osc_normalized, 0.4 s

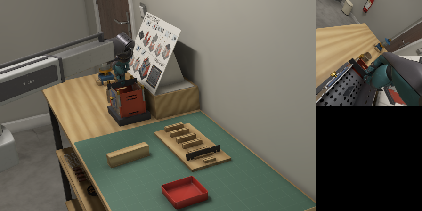R 823 197 149, 11 -7 -99, 29 96 -3, 0, tips 17 41 122, 24 54 121, 8 52 123, -8 29 64, -17 31 56. Base. Camera -549 -1551 964, 61 68 -39, 71 -69 -9

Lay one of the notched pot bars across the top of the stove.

[-0.002, 0.000, -0.029, 0.000, 0.000, 0.000, 1.00, -0.016, -0.140, 0.064, 0.009, 0.040, 0.007, 0.024, 0.083, 0.040, -0.003, -0.002, 0.006, 0.000, 0.000, 0.000, 0.000, 0.000, 0.000]
